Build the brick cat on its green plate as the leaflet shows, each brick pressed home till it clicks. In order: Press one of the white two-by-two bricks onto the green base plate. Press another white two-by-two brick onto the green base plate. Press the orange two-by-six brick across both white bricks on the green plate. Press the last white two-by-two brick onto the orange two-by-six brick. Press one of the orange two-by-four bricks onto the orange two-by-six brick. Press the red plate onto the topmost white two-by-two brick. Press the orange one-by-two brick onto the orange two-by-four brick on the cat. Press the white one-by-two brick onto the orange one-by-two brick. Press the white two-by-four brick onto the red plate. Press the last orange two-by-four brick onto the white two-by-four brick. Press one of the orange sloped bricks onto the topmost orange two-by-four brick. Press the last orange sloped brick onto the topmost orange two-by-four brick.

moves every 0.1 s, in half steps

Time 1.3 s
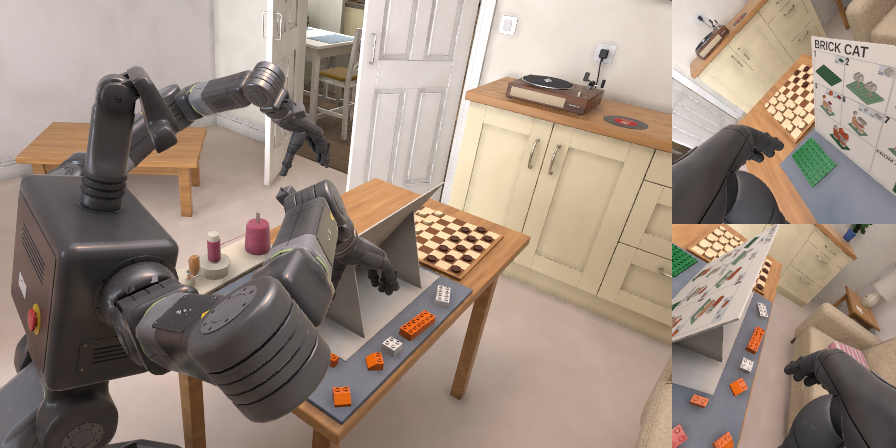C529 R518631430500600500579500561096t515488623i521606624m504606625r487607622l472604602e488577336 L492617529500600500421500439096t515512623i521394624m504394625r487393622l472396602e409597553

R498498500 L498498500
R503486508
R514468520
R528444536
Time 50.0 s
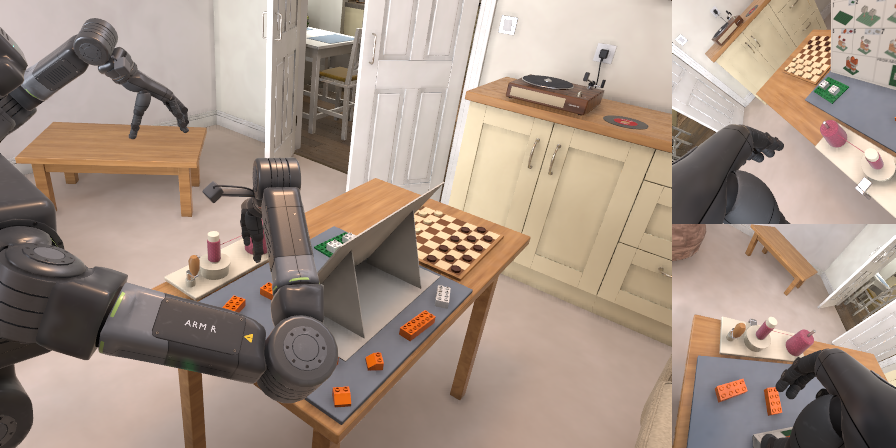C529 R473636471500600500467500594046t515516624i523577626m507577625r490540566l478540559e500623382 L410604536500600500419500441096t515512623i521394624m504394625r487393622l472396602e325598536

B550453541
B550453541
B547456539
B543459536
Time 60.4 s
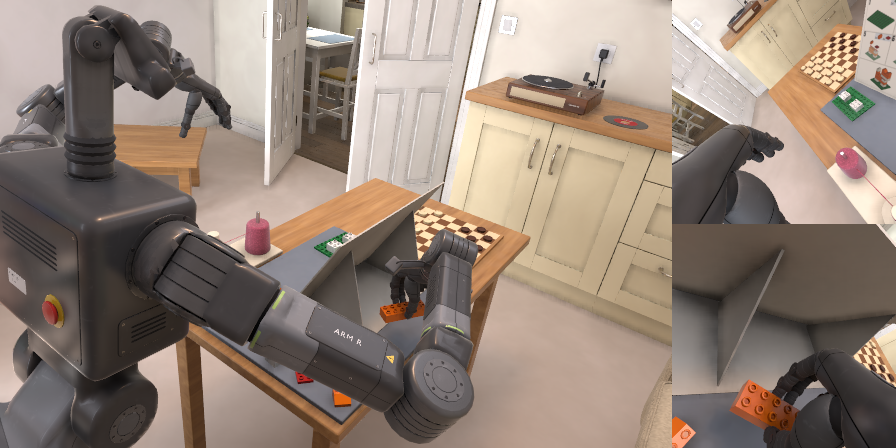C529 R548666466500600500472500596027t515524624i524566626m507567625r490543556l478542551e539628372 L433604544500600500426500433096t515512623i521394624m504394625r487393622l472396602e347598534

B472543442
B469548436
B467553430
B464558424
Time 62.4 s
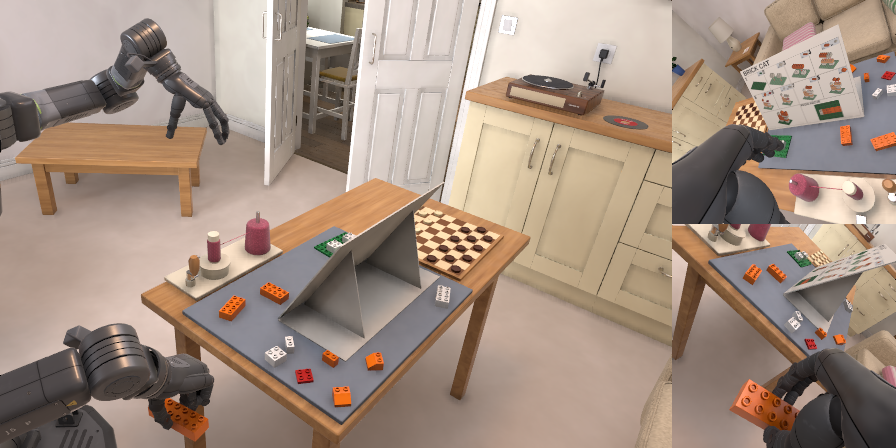C529 R452666393500600499551500586027t516524624i524566626m506566625r490543556l478542551e374628336 L430604530500600500400500508096t515512623i521394624m504394625r487393622l472396602e365598585

B503514494
B505522490
B506528487
B508534484
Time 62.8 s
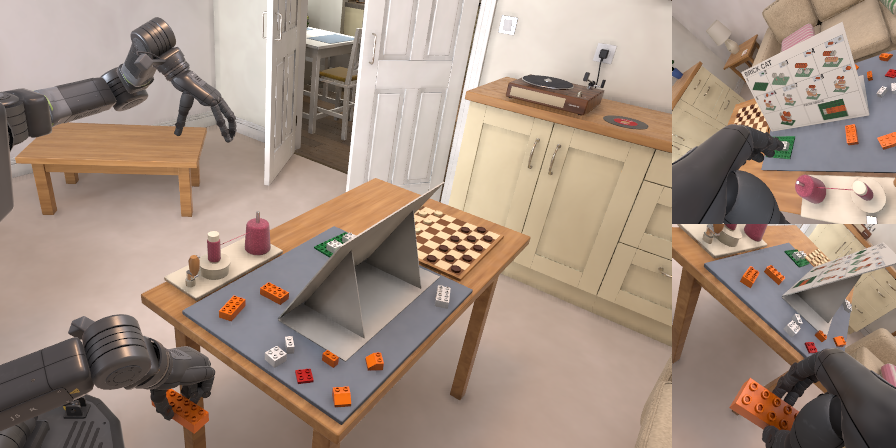C529 R451666398500600499553500585027t517524625i524566626m506566625r490543556l478542551e372628342 L434604537500600500401500511096t515512623i521394624m504394625r487393622l472396602e369598592

B510540482
B512546479
Rt500513497 B513551476
B514556473
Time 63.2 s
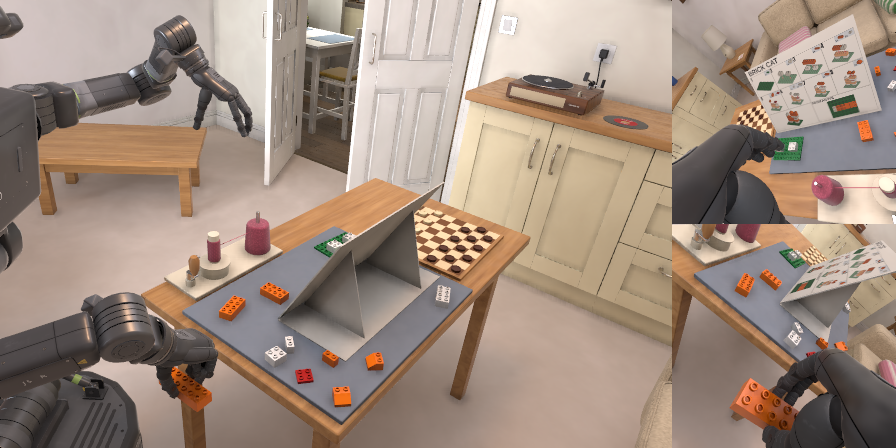C529 R450666408500600500558500582027t517524625i524566626m506566625r490543556l478542551e368628358 L441604547500600500401500516096t515512623i521394624m504394625r487393622l472396602e381598608

B515561471
B516564470
B517567469
B518569468
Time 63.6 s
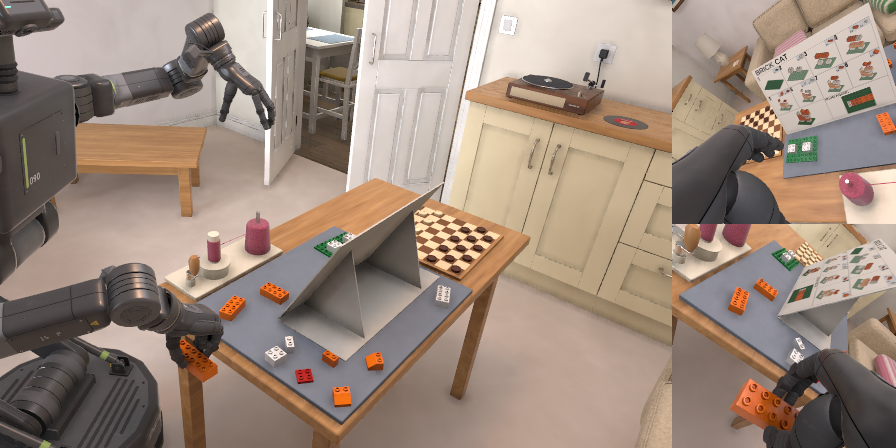C529 R450666426500600500566500576027t516524624i524566626m506566625r490543556l478542551e364628381 L454604565500600500403500526096t515512623i521394624m504394625r487393622l472396602e398598629

B519571466
B519573466
B519573466
B519574466
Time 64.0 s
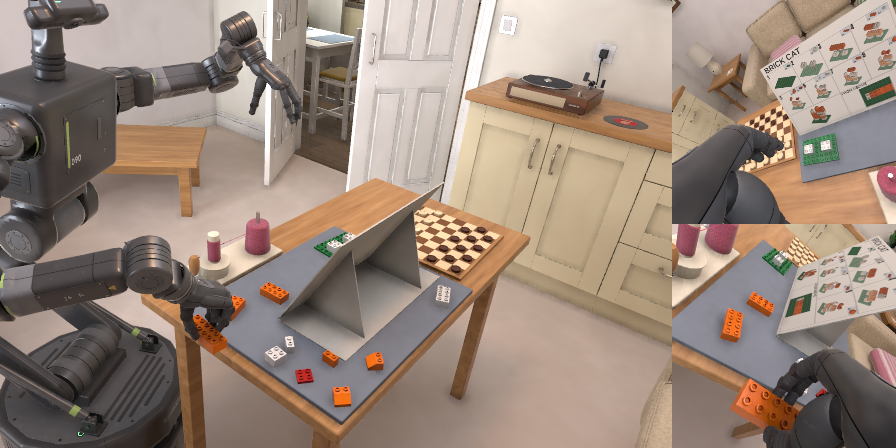C529 R452666444500600499573500569027t516524624i524566626m506566625r490543556l478542551e362628408 L470604582500600500407500536096t515512623i521394624m504394625r487393622l472396602e420598651

B519572466
B518571466
B518570467
B517568468
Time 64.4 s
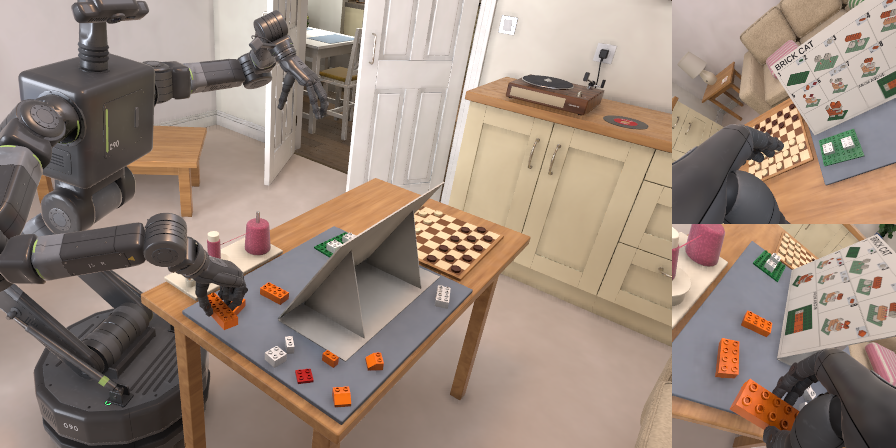C529 R456666461500600499579500561027t516524624i524566626m506566625r490543556l478542551e362628434 L487604597500600500410500544096t515512623i521394624m504394625r487393622l472396602e444598670

B517564470
B515560472
B514555474
B513551476
